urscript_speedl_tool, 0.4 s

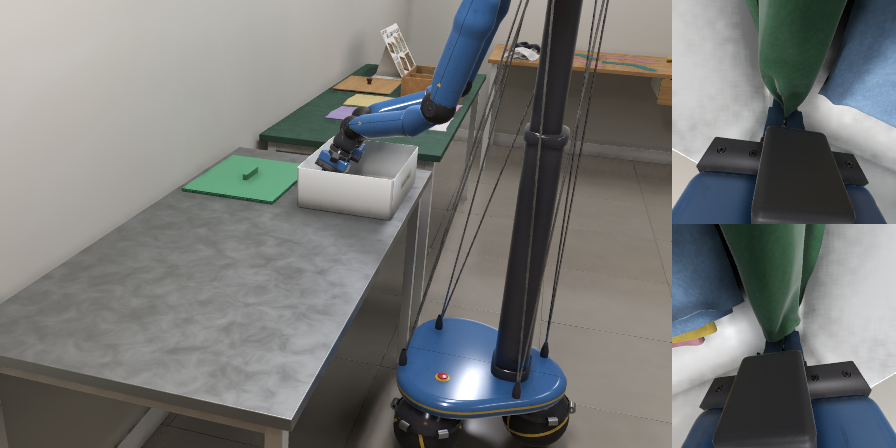R 44 776 2352, -29 90 33, -91 -36 19, 7. L -24 776 2133, -43 90 -11, 86 37 -37, 8. Base. Camera 1612, 2 38 92, 100 -4 0

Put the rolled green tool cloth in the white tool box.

speedl(in_tool([0.005, -0.005, 0.015, 0.00, 0.00, 0.00]), a=5) # right
rq_move(237) # right
speedl(in_tool([0.005, 0.006, 0.013, 0.00, 0.00, 0.00]), a=5) # left
rq_move(238) # left
set_base([0.000, 0.000, 0.000])
